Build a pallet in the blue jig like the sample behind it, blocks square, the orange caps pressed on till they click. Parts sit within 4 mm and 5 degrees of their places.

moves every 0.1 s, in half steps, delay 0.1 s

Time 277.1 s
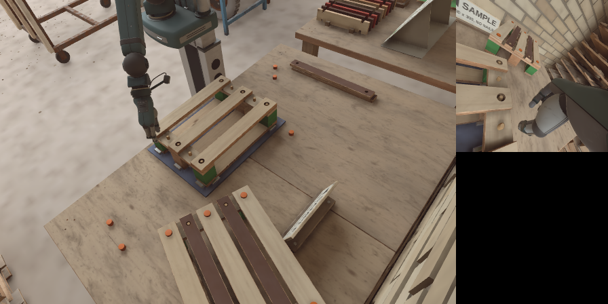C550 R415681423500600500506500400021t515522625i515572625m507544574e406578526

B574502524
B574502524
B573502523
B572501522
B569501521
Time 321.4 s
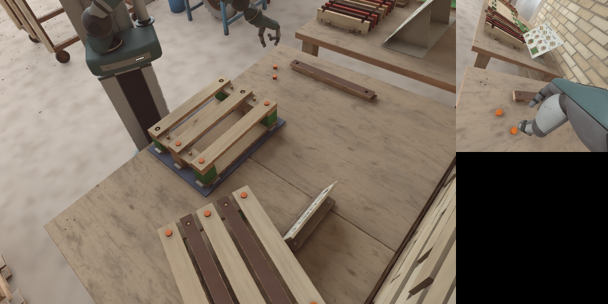C550 R524681548500600500600500505020t515523625i515572625m507543574e422579539

hold
hold
R503518505
R510538512500498500500
R516564522500496500500
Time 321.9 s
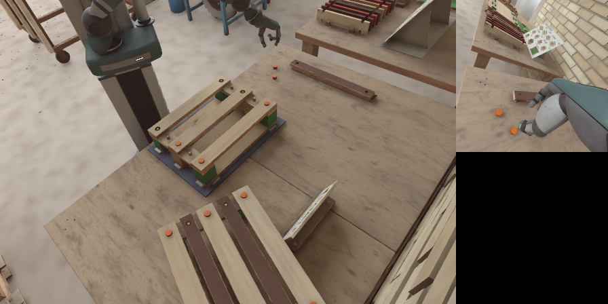C550 R524683548500600500600500505020t515523625i515572625m507543574e423580539

R521580525500496500500
R521588527500496500500
R521584527500496498500
R515568524500496498500
R511546517
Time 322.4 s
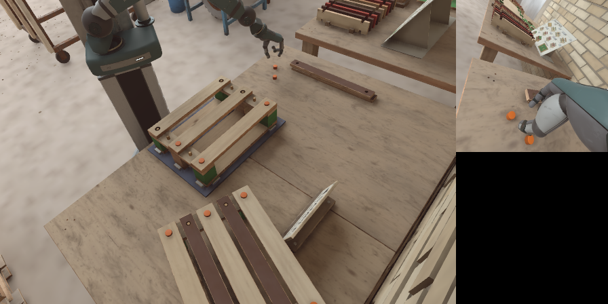C550 R529702555500600500600500509020t515523625i515572625m507543574e431595543

R505522507
hold
hold
R500518500
R500538500
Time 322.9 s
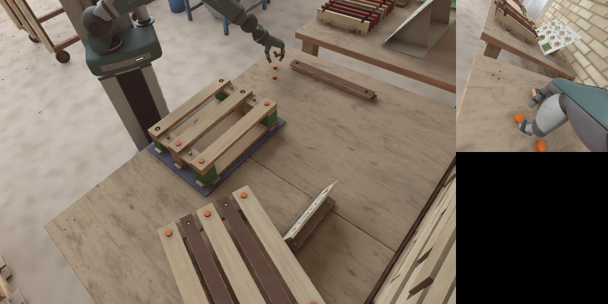C550 R530708557500600500600500510020t515523625i515572625m507543574e433600544

R500542498
R500532498
R498516500
R498506500
hold
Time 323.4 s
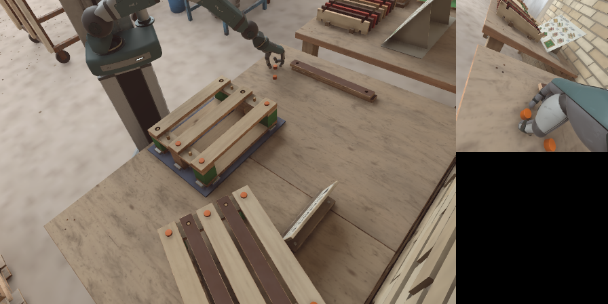C550 R530716557500600500600500510020t515523625i515572625m507543574e435606544

Rt500505500i500496500
hold
Rt500505500i500496500
Rt500505500i500496500
Rt500504500i500496500
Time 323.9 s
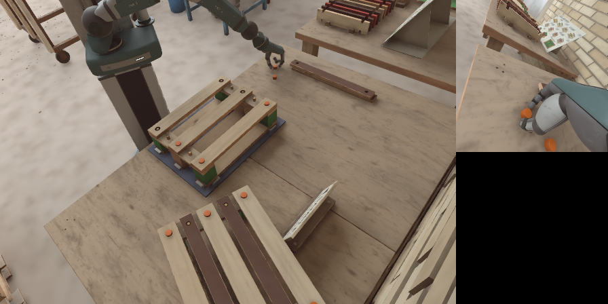C550 R530716557500600500600500510013t516528624i516568625m507543574e435606544

Rt500504500i500496500
Rt500504500i500496500
Rt499505500i500496500
Rt500503499i500498499
Rt500507498i501493498m500500498
Rt501512496i502488496m500500497
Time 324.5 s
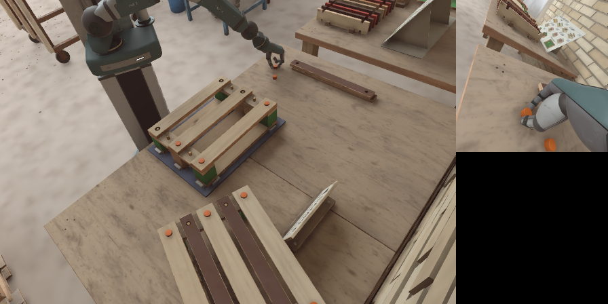C550 R530716557500600500600500510006t515532625i515564626m507543574e435606544

Rt501513496i502487496
Rt501514496i502486496m500500497
Rm500500497
Rt502514495m500500497
Rt502515495i502486495m500500497
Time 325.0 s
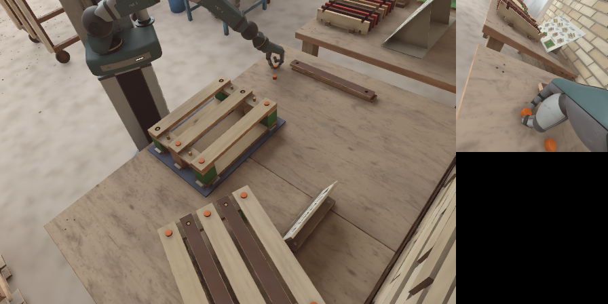C550 R530716557500600500600500510005t515533624i516562625m507544569e435606544

Ri502485495m500500497
R500498500m500500497
R500488500m500500497
R500476500
R498462500m500501498
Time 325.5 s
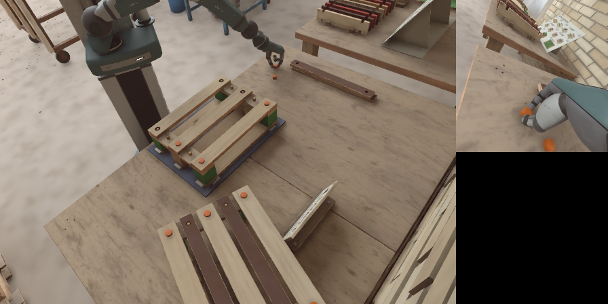C550 R530715557500600500600500510004t516534624i515562625m507544565e435605544

R498456500
R500456500
R500468500
R500480500
hold
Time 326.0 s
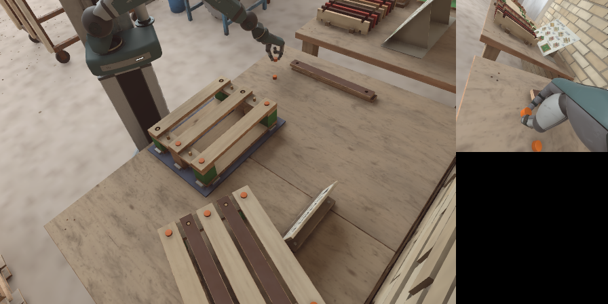C550 R530705557500600500600500510005t516534624i515562625m507545563e433598543

hold
hold
R484492488500502500500
R465484474500504500500
R443474454500506500500
R427468443500508500500
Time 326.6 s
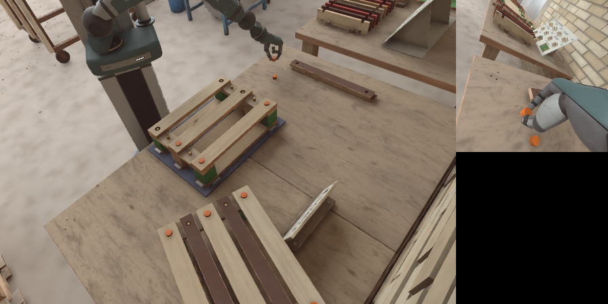C550 R527704554500600500600500508005t516534624i515562625m507545563e431594542

R420464437500510502500
R417462432500512502500
R417462432500514502500
R417464432500514502500
R417464432500514502500
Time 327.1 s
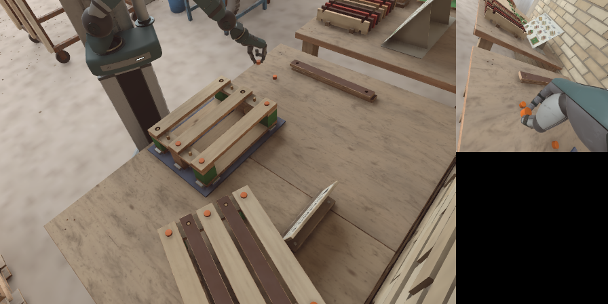C550 R507695538501600500600499499005t516534624i515562625m507545563e420576535

R417464432500514502500
R417462430500516502500
R417464430500516502500
R417464430500518502500
R417466430500518500500
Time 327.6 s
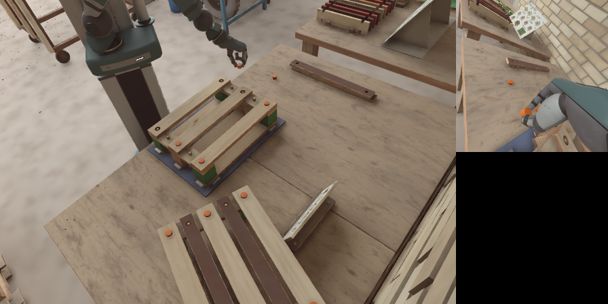C550 R486685521500600500599500485005t516534624i515562625m507545563e405562529

R421476433500518500500
R429490441500516502500
R455514461500510502500
R484532482
R497528493
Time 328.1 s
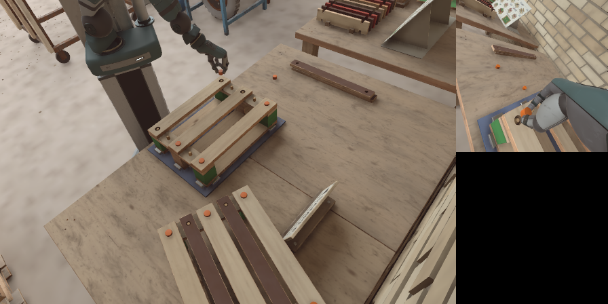C550 R469681506501600500596499472005t516534624i515562625m507545563e393555525

hold
hold
hold
hold
hold
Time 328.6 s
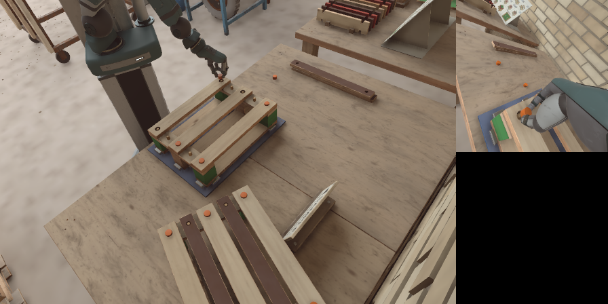C550 R468685506500600500596500471005t516534624i515562625m507545563e396557524

hold
R500508498
R502514498
R502516498
R500514500
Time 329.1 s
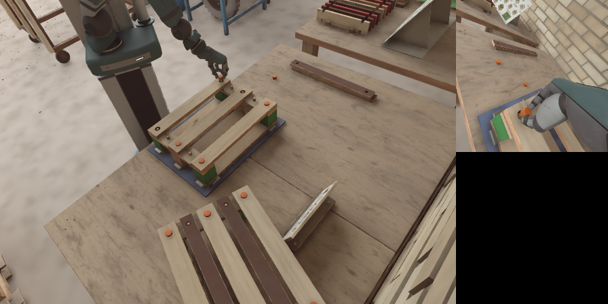C550 R469686505500600500596500471005t516534624i515562625m507545563e397558523

R498512500
R498510500t500511497i502489497
Rt500504499i501496499
Rt500499500i500501500
Rt500497500i500503500
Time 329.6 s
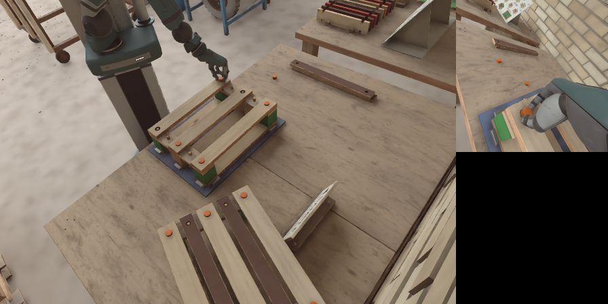C550 R469689505500600500596500471006t516533624i516562625m507545563e399559522

Rt500496500i499505500
Ri500504500
Ri500501500
Rt500498500
R500498500t500498500
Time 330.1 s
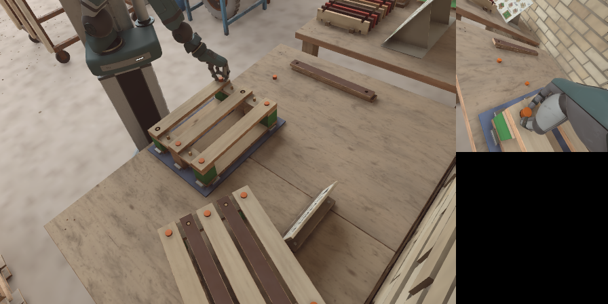C550 R469689505500600500596500471012t515529624i515567625m507545563e399559522

R500490500
R500482500t500498500m500499502
R500484500m500499506
Ri500501500m499498507
hold
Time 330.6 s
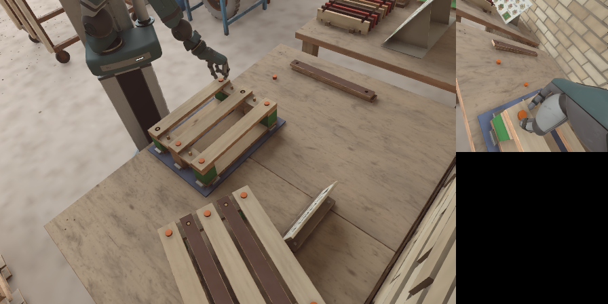C550 R469686505500600500596500471013t515527624i515566625m507544565e397558523

Rm500499504
R502500498m500500502
R518500492m500500502
R534504487m500501502
R531512489
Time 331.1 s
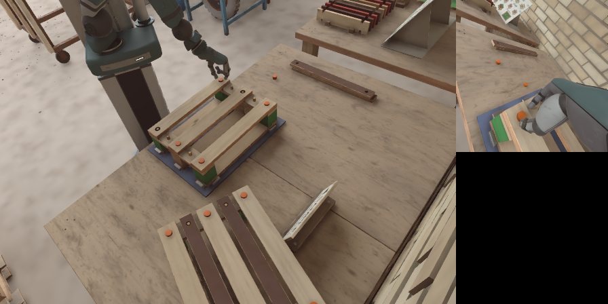C550 R470686505500600500596500471013t515527624i515568625m506542572e398558523

R518522494
R502526498500502500500m500501501
R498536500
R498538500500500500500
Rt501501501
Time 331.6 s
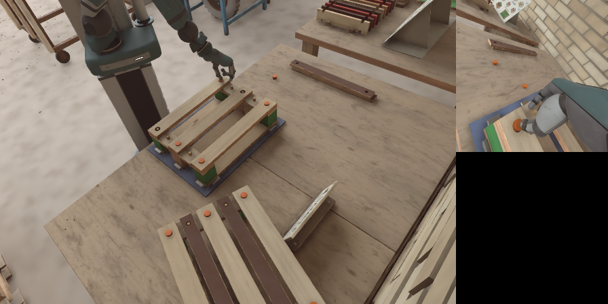C550 R475688504500600500596500471015t514526624i515568625m507544574e402561522

hold
hold
R503516497t502501502
R512498494t503496502i500504500
R533490489t503495501
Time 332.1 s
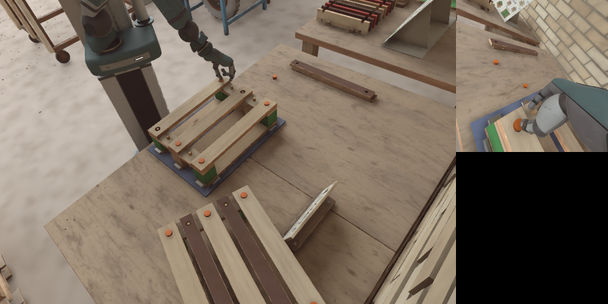C550 R474688504498600501596502471014t514526624i515568625m507544574e401561522

R554488486t502497500
R580498481498498498500t500499499
R601512478t499500499
R610522473
R612522474500498498500t499500500
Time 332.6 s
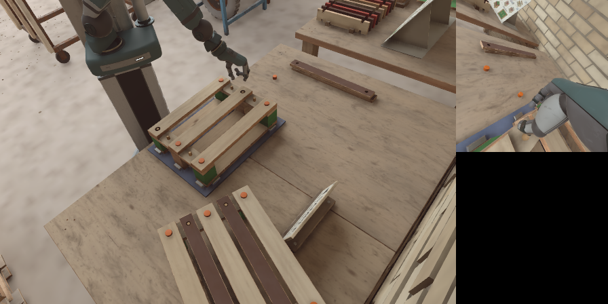C550 R491687500499600500596501472021t516522624i515571625m507544574e408567520

R610524475
R603532478498498498500
R577560484
R547582490
R519578496
